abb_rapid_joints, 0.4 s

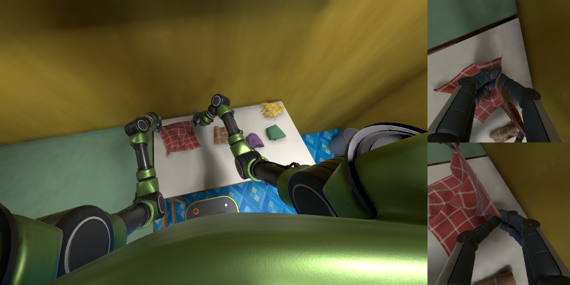R joints -8 21 79 45 -103 22, 635 2 117, 46 53 -71, 87 -41 27, 0, tips 0 -5 147, 12 6 148, -12 7 148. L joints 6 7 100 28 -56 141, 635 219 118, 31 -5 -95, 85 -44 30, 0, tips 0 5 146, 12 -5 148, -12 -5 147. Torso joints 647. Base. Head -11 63. Camera 97 -11 853, 44 -9 -89, -19 -98 0
T_ROB_R: MoveAbsJ [-8.4,21.4,78.6,45.0,-103.1,22.2], vmax, fine, tool0;
T_ROB_R: g_MoveTo 0.0;
T_ROB_R: Set_thumb [0.0,-5.1,146.6];
T_ROB_R: Set_index [11.5,5.5,148.1];
T_ROB_R: Set_middle [-11.5,7.2,147.6];
T_ROB_L: MoveAbsJ [5.5,7.5,100.0,28.5,-56.1,141.4], vmax, fine, tool0;
T_ROB_L: g_MoveTo 0.0;
T_ROB_L: Set_thumb [0.0,4.6,146.5];
T_ROB_L: Set_index [11.5,-5.1,148.1];
T_ROB_L: Set_middle [-11.5,-4.9,146.6];
Set_torso [647.4];
Set_base [0.0,0.0,0.0];
Set_head [-11.0,62.9];

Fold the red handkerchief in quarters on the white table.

T_ROB_R: MoveAbsJ [-8.4,21.6,77.4,44.9,-102.5,21.5], vmax, fine, tool0;
T_ROB_R: g_MoveTo 0.1;
T_ROB_R: Set_thumb [0.0,8.4,140.3];
T_ROB_R: Set_index [11.5,-5.6,143.1];
T_ROB_R: Set_middle [-11.5,-3.1,143.0];
T_ROB_L: MoveAbsJ [5.7,7.5,98.9,29.1,-55.3,140.7], vmax, fine, tool0;
T_ROB_L: Set_thumb [0.0,-9.4,139.6];
T_ROB_L: Set_index [11.5,7.5,142.6];
T_ROB_L: Set_middle [-11.5,4.1,142.8];
Set_head [-11.1,62.9];
